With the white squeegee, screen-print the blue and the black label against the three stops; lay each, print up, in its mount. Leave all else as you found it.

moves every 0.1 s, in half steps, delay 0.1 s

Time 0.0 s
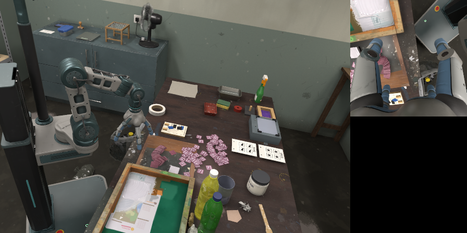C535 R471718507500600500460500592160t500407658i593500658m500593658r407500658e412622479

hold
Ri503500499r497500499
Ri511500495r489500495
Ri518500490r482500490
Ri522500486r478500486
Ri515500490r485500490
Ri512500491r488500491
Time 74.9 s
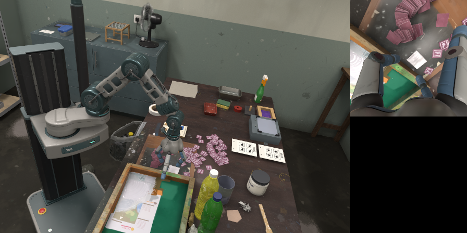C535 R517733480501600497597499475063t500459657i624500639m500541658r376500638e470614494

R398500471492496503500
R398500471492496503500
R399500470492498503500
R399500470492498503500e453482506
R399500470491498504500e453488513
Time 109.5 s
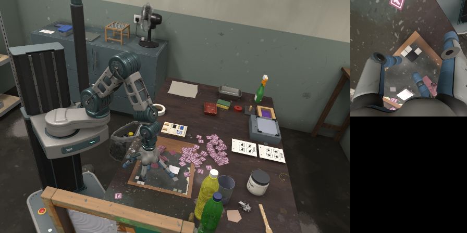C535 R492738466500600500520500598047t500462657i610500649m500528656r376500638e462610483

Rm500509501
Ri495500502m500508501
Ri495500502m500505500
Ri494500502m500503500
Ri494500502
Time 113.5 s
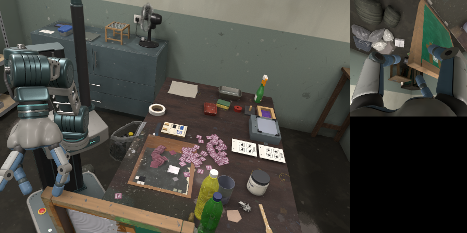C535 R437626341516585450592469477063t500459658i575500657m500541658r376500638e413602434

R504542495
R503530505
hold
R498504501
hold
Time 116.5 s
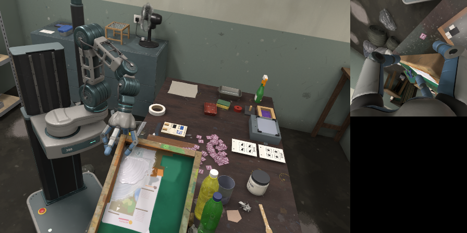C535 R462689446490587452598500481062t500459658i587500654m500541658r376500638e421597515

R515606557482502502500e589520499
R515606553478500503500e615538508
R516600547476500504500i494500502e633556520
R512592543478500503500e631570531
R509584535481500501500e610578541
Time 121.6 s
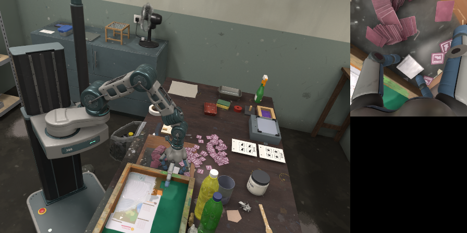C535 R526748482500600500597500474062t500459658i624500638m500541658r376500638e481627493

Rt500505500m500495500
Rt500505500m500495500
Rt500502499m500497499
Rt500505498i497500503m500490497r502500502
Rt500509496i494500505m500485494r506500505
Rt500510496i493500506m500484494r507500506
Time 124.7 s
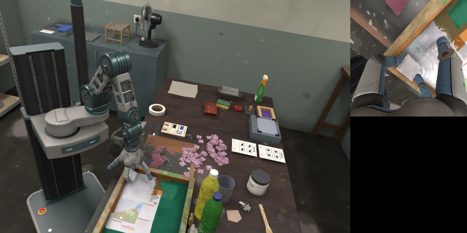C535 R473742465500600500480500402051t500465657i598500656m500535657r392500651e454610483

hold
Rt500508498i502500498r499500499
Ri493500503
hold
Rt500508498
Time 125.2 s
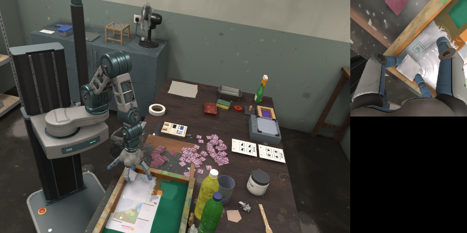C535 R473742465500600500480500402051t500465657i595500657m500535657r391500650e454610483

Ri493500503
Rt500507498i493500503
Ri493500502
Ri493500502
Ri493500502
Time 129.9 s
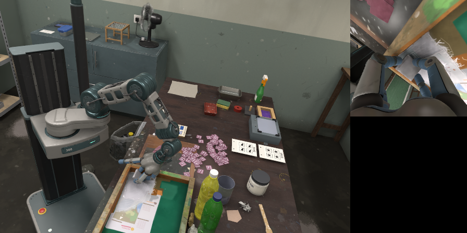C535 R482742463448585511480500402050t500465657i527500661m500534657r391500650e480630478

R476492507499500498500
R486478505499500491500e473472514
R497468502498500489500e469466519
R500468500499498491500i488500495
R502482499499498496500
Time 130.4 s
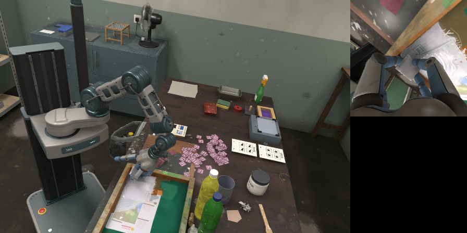C535 R479738464453587510480500402051t500464657i524500660m500534657r391500650e475624481

Ri487500495
hold
hold
R511480505502490492500t500503499i555500502m500496499r486500488
R527462511503476483500t500504499i594500483m500494498r489500491
R545464520504458471500i585500484r493500495
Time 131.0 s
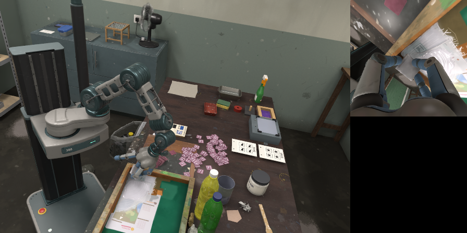C535 R480735465455589509483501401051t500464657i530500662m500534657r388500648e472620483

R559480525506444462500i546500482r501500501
R565492528508436458500i511500493r505500504
R567496527508436458500i504500497r503500503
R570498527508434463500i499500500
R574498529508430470500
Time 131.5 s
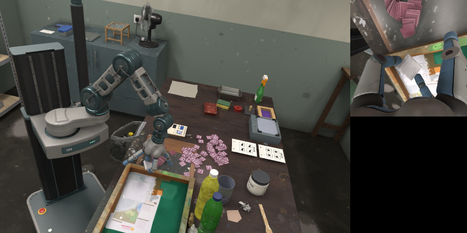C535 R496730471485599499533504406052t500464657i611500648m500535657r384500645e464611492

R578500529505426482500
R583502528503426493500i499500501
R583512533502424499500
R579524530502428499500e548544510
R556546522500446500500e548548506
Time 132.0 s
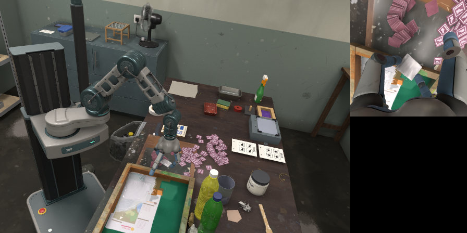C535 R517731479500600500585500448052t500464657i610500649m500535657r384500645e470614493

R531562513500468500500
R514558503
R504542499501498497500
R501532502
R498528501
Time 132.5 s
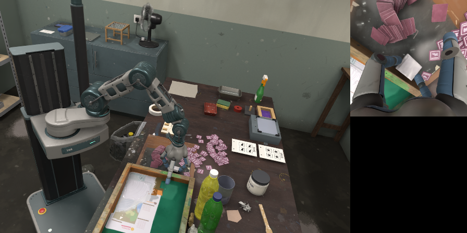C535 R526744482500600500596500473052t500464657i610500649m500535657r384500645e480625493

R499518498500500500500
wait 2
Rt500503499m500495499
Rt500501500m500498500
Rt500499500m500501500
Rt500497500m500503500
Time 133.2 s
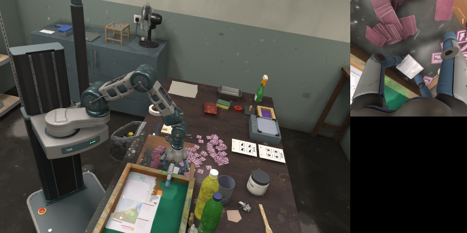C535 R526748482500600500596500473053t500464658i610500649m500535658r384500645e481627492

Rt500495500m500505500
hold
Rt500496500m500504500
Rm500503500
Rt500498500m500503500
hold
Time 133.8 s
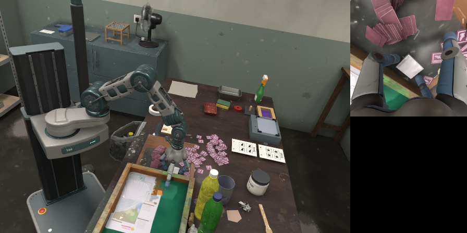C535 R526748482500600500596500473064t500458657i610500649m500540657r384500645e481627492

R500496500m500502500
R500480500
R497460499t500501500i505500496r497500497
R488440496i510500493m500499500r494500495
R474430494497498499500i511500492m500499500r494500495
R445446484496498501500i509500493r495500495
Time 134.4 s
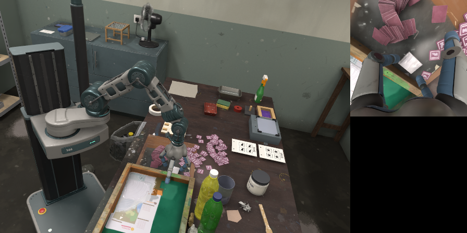C535 R525740482500600500596500473065t500458657i614500646m500542657r382500644e477621493

R415470476492498503500i505500495
R402488470492498503500r498500498
R398496471492498503500i502500498
R398500471492496503500r499500499
R399500470491496504500
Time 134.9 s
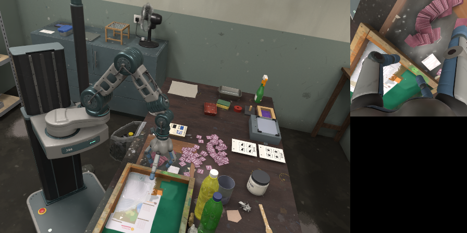C535 R504732476500600494597499475064t500458657i623500639m500541657r377500639e463609494

R399500470491498504500e456480506
R399500470492498503500e452484508
R400500474493498505500e453492513
R404504474493498505500e456494511
R428510479492498503500e473498504
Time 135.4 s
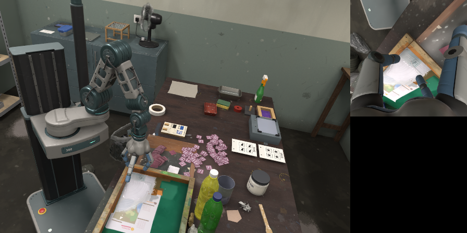C535 R477732468498599487598499478064t500458657i624500638m500541657r376500638e451604495

R455514487e489506498
R479510495e499506496
R492504498e500504500
hold
hold
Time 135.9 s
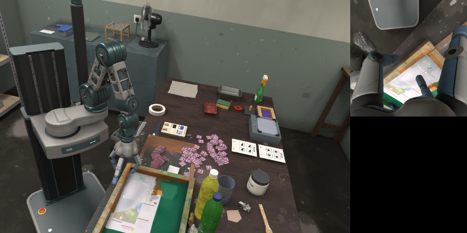C535 R466735464497599484598499479064t500458657i624500638m500541657r376500638e447604495

R502500499
hold
R500502500t500505500m500495500
R501514502
R501528502t500505500m500495500e514520493
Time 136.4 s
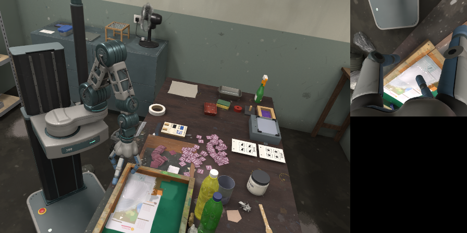C535 R466735464497599484598500479062t500459657i624500638m500541657r376500638e447605495

R501538502t500505500m500495500e519532489
R499542503t500505500m500495500e519534489
R500538500t500505500m500495500
R500528500t500505500m500495500
R498516501t500505500m500495500
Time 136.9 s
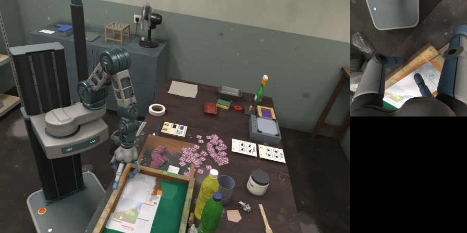C535 R466744465497599484598500479046t500468657i624500638m500533657r376500638e452612492

R500504500500498500500t500505500m500495500
Rt500505500m500495500
R500500500t500505500m500495500
Rt500505500m500495500
Rt500505500m500495500
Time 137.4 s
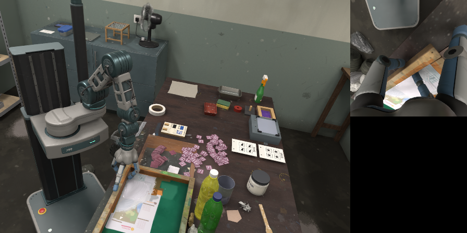C535 R466746465497599484598500480031t500476657i624500638m500525657r376500638e454613491

Rt500500501m500495500
Rt500499500m500495500
Rt500506497m500494497
Rt500516492i497500502m500482490r505500504
Rt500523487i494500505m500471481r507500506
Rt500524486i493500506m500468478
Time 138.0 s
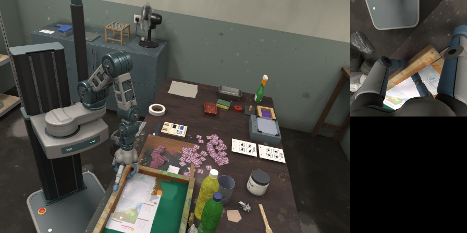C535 R466746465497599484598500480022t500479657i623500639m500520657r377500639e454613491

Rt500523487i493500505m500468479r507500505
R500494500i493500505r507500505
R502476499496500501500i493500505r507500505e479490529
R501456497489500502500i493500505r507500505
R499438496485500503500i493500505r507500505
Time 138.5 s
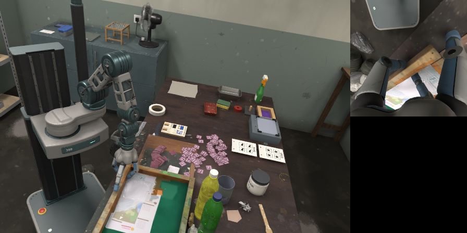C535 R466745465496599483598500480020t500480657i613500647m500519657r388500647e452613493

R500432493485500503500i493500504r507500504
R499424491485500503500i493500504r507500504e454468553
R498424489485500503500e451476553
R498428487485500503500i494500503r505500503
R498430487483500504500
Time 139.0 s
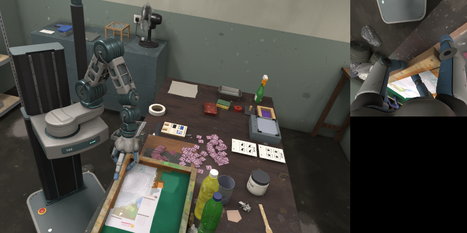C535 R465728463494595471598500480020t500480656i603500653m500519657r398500654e441605506

R499432484483500504500
R498434482485502503500
R498494501500500500500
hold
hold
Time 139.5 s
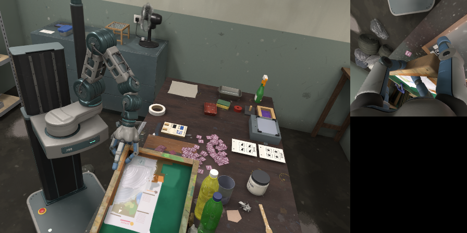C535 R465715459492592462598500480020t500480656i599500655m500520657r401500656e434601513

hold
hold
R500494500t500521488i498500501m500467478r499500499
R499478496496500501500
R499458488489500502500
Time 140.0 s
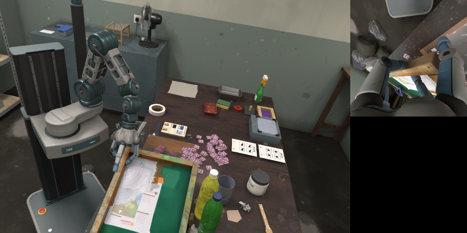C535 R465717460492593463598500480020t500480656i599500655m500520657r401500656e435601512

R498446482487500502500r502500501
R497440478485500503500
R496440476485500503500
R496442473485500503500
R496448476488500504500
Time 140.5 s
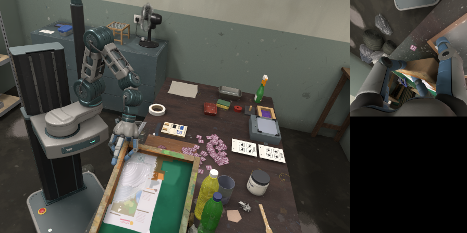C535 R464705455490588453598500480020t500480656i597500656m500520657r402500656e430599516

R498458480489500502500
R499474488
hold
hold
hold
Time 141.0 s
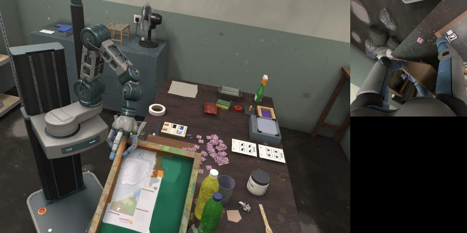C535 R463696451489584448598500480020t500480656i597500656m500520657r402500656e427598518

Rt500520490i501500499
Ri488500505
Ri487500505
Ri488500504
Rt500521489i493500502
Ri494500501
Ri494500501
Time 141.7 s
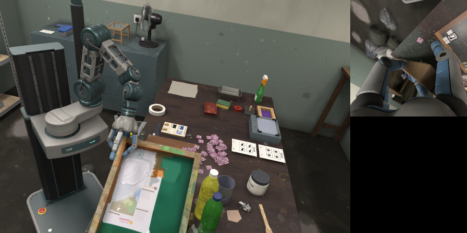C535 R463696451489584447598500480021t500480657i584500661m500519657r402500656e427598518

Ri495500501
hold
hold
Rt500491498i499500499m500506499
Rt500492497i496500500
Rt500492497i496500500
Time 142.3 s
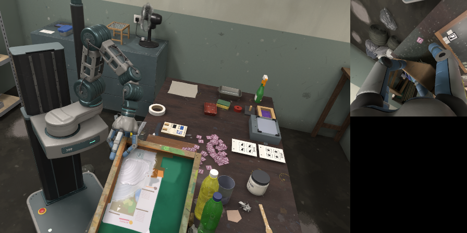C535 R463696451489584447598500480022t500478657i578500662m500519656r403500656e427598518

R497502495t500488500i489500502m500506499
R497504495500502500500t500489502i486500502m500507500
Rt500493503i485500502m500509501
Rt500498502i485500502m500510501
Ri485500501m500509501
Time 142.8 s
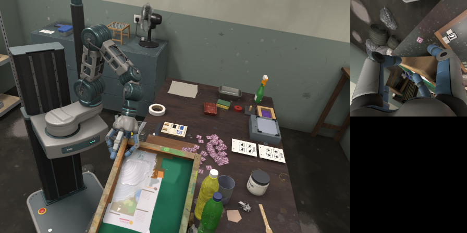C535 R464696451489584446598500480048t500462656i573500661m500530656r403500656e427598518

Ri485500501
Ri486500501
Ri486500500
hold
hold
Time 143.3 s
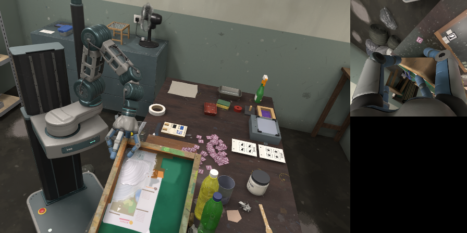C535 R464696451489584447598500480057t500463657i563500661m500538657r403500656e427598518

R492480478503500501500
R489456464507500500500
R484430445511502498500
R481414433511500498500
R479406424504496495500
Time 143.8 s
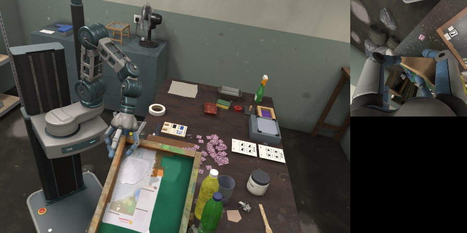C535 R463688446490586450598500480057t500463657i559500661m500538657r403500656e424597518

R477408421500494493500
R476412419496492491500
R475416415496492491500i493500500
R476420412496492488500i492500500
R475424408496494488500i491500499
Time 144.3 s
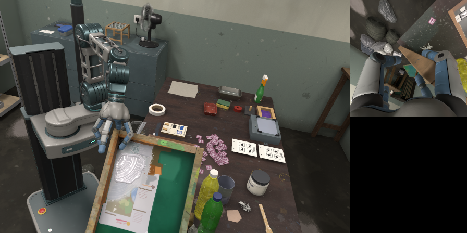C535 R458664427499587450599493486057t500463657i557500661m500538657r403500656e421597517

R475428403496496488500i490500499
R474434402496498488500
R471440398498500489500i490500499
R472446396498502489500i490500499
R471452391499502488500
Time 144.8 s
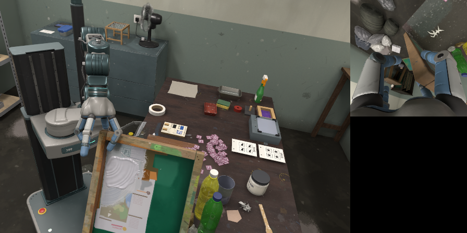C535 R452646402509585448598483489057t500463657i554500661m500538657r403500656e427597505

R471460391500502490500i491500499
R470466389500504490500i491500499
R471472387502504492500i489500499m500499501
R471478384502504492500
R470486382504504492500m500498501
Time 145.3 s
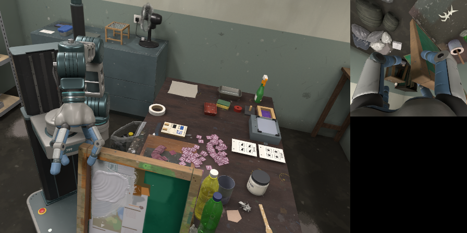C535 R446636374514585449596475485057t500463657i555500661m500539657r403500656e430598476

R471492384504504492500m500497500
R471498387503504493500m500496499
R474502406501504494500
R478506425501502494500
R483506444501500497500
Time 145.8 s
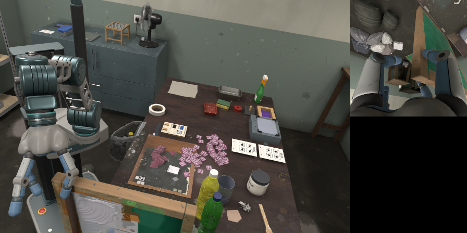C535 R439634346515587453593471477057t500463657i560500661m500539658r403500656e421603441

R488502455
R495486472
R496466488497498499500
R498458508m500502499
R503460537
